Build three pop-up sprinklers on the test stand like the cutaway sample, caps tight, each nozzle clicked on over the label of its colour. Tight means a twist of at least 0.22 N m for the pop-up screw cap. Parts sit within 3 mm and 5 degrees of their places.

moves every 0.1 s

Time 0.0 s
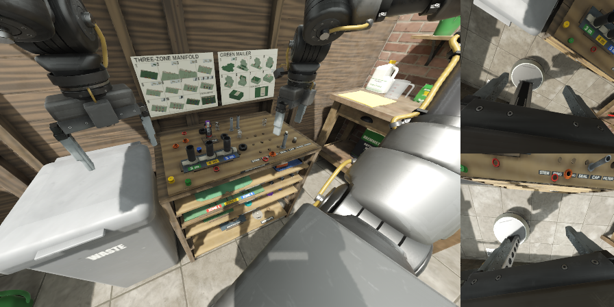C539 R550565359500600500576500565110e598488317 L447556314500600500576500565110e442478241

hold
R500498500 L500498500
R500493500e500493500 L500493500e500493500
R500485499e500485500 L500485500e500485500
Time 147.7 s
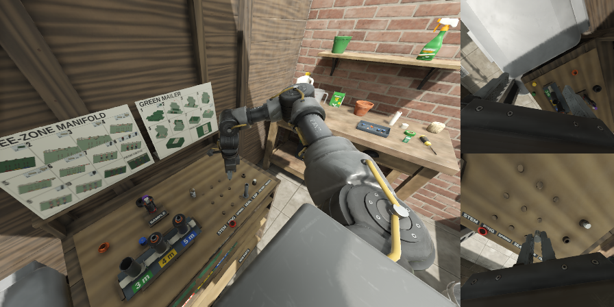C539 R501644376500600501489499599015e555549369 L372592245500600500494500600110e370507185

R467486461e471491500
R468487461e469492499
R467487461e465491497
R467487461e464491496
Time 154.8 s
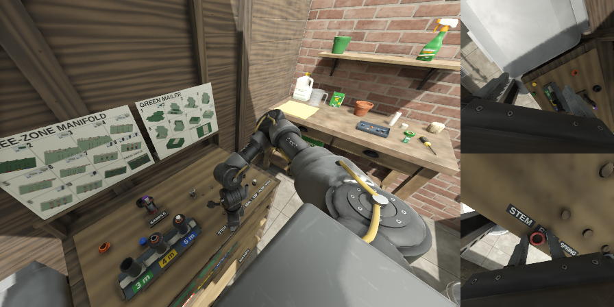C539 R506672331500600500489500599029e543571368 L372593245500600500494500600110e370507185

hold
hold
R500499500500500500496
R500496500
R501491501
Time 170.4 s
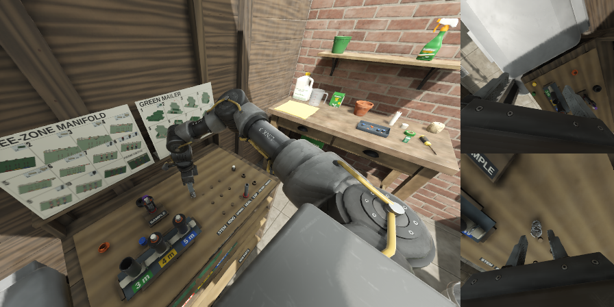C539 R456655369500600500472500596041e508552360 L372592245500600500494500600110e370507185

R500525498
R500521500
R500514500
R500506500
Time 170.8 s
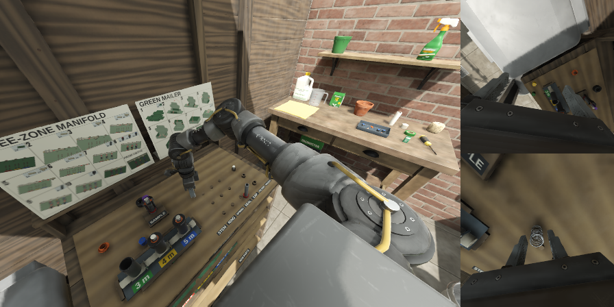C539 R456663369500600500472500596041e506558359 L372592245500600500494500600110e370507185

hold
hold
R500500500500500500480
hold
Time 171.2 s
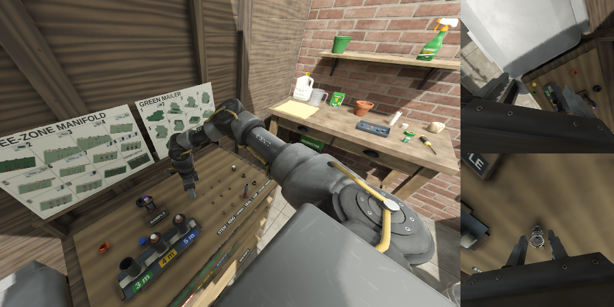C539 R456663369500600500472500596034e506559359 L372592245500600500494500600110e370507185

hold
hold
R500499500
R500496500
R502491500500500500495
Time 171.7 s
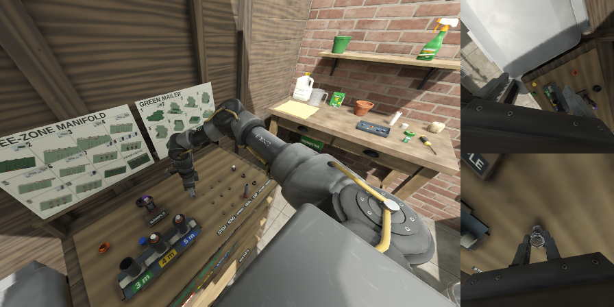C539 R456662369500600500472500596025e506558359 L372592245500600500494500600110e370507185

R508484500e509483505
R516477500
R529475500
R540476500
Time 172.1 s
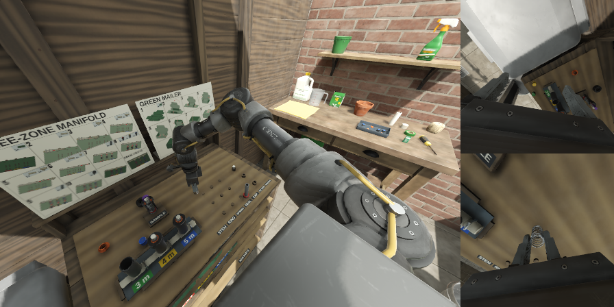C539 R463654369500600501472500596025e514550363 L373592245500600500494500600110e370507185

R546479500
R547480500499500500500
R548482500e552492510
R548483500e552495507
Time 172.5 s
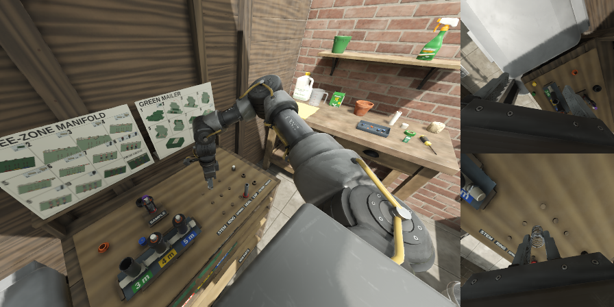C539 R482645368500600500472500596025e535544367 L372592245500600500494500600110e370507185

R548483500
R548483500
R549483500
R548483500
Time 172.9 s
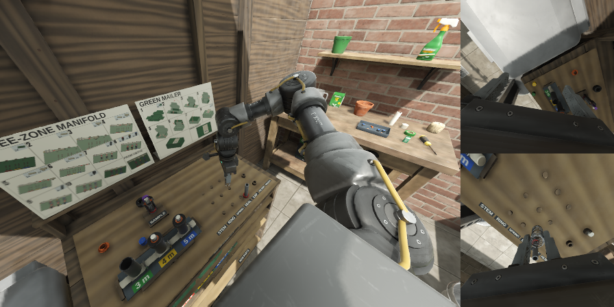C539 R503638368499600500472500596025e558541368 L372592245500600500494500600110e370507185

R546484500
R544485500
R534490500e535496490
R523496500
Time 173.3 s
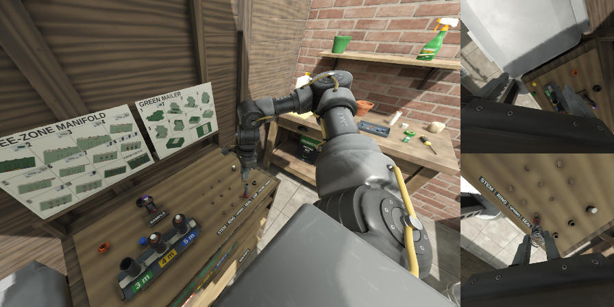C539 R521632368499600500472500596025e577539363 L372592245500600500494500600110e370507185

R511499500
hold
hold
hold
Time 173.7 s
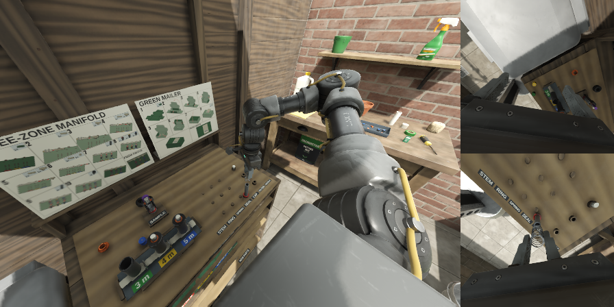C539 R524631368500600500472500596025e580539363 L372592245500600500494500600110e370507185

hold
hold
hold
hold
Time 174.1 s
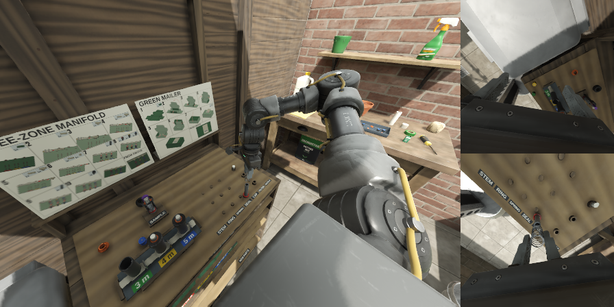C539 R524631368500600500472500596025e579539363 L372591245500600500494500600110e370507185

R500507500
R500513500
R500517500
R500518500
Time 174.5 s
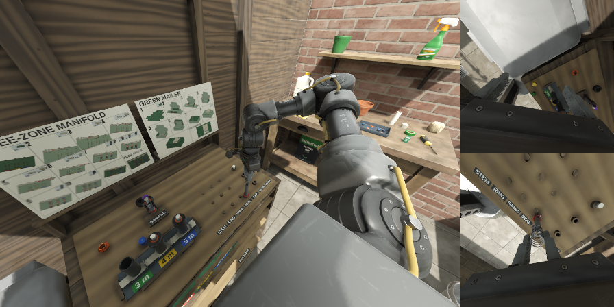C539 R524637368500600500472500596025e578542363 L372592245500600500494500600110e370507185

R500519500
R500520499e499517503
R500530499501500500500e498523504
R501540500e496528504
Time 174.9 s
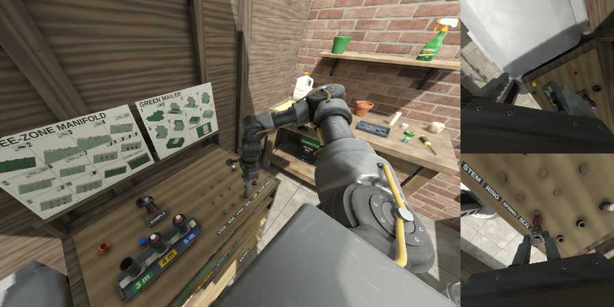C539 R524649368500600500472500596025e577549365 L372592246500600500494500600110e370507185

R500539501e496528503
R500530500e495520502
R500516500
R500505499
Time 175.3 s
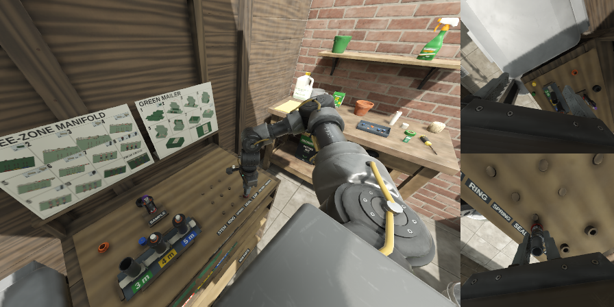C539 R524660368500600500472500596025e575557366 L372592245500600500494500600110e370507185

hold
R500500500
hold
hold
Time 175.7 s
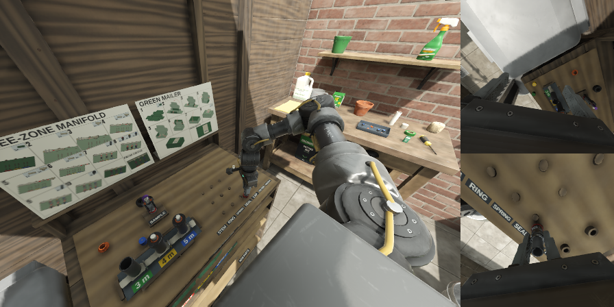C539 R524660368500600500472500596025e575557366 L372592245500600500494500600110e370507185

R500500500500500500511
hold
hold
hold
R501499500
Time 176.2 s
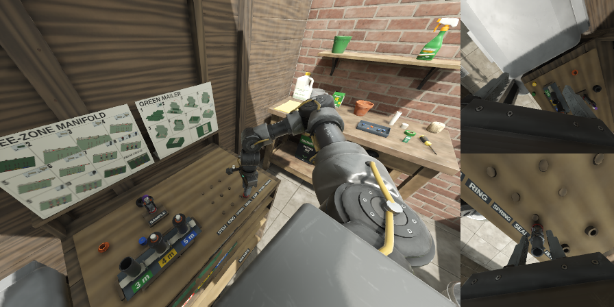C539 R524660368500600500472500596036e575557366 L372592245500600500494500600110e370507185

R501492500
R500486500
R500484500
R501486500
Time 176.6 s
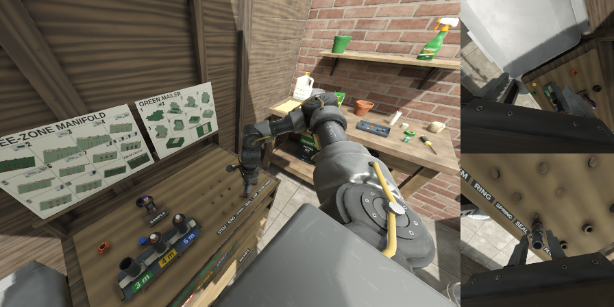C539 R524655368500600500472500596036e576555365 L372592245500600500494500600110e370507185

R500491500
hold
hold
R500500500500500500477
hold
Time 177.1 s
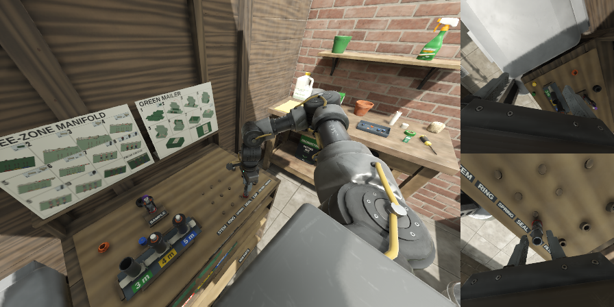C539 R524653368500600500472500596036e577554365 L372592245500600500494500600110e370507185

hold
hold
hold
hold
R500499500
